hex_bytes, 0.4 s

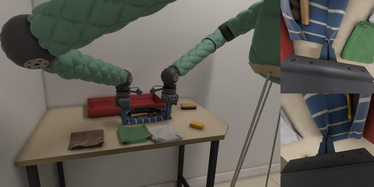R 145 396 955, 0 100 1, -21 -1 98, 4. L -80 395 894, 0 100 0, 25 0 -97, 3. Base. Camera 417, 0 28 96, 100 0 0

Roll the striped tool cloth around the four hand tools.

7FF7F277D800800800FFF8037FD784800800800F22800800800
